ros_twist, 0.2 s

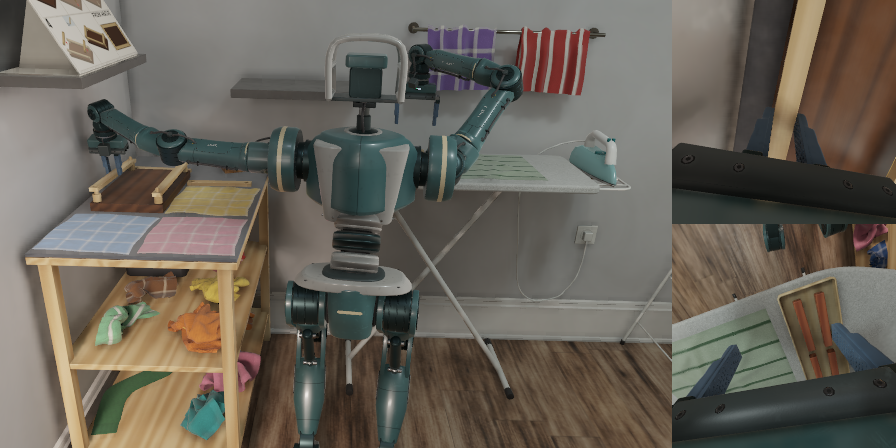R 389 -150 251, 0 0 -100, 0 100 0, 110. L 229 811 73, 22 2 -98, 10 -100 0, 25. Base. Camera -1487 -74 660, 92 8 -39, 10 -99 3

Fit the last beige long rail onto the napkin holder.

right_twist: {linear: {x: 0.000, y: 0.000, z: 0.000}, angular: {x: 0.00, y: 0.00, z: 0.00}}
right_gripper: {position: 0.110}
left_twist: {linear: {x: -0.001, y: -0.001, z: -0.012}, angular: {x: 0.00, y: 0.00, z: 0.00}}
left_gripper: {position: 0.011}
cmd_vel: {linear: {x: 0.000, y: 0.000}, angular: {z: 0.00}}
